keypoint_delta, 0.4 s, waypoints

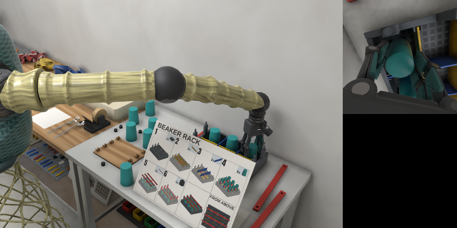R 370 850 1174, 1 100 -1, -94 1 -34, 55. Camera 926, 1 50 87, 100 -2 0

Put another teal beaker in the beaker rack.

R500501500511500505487500496
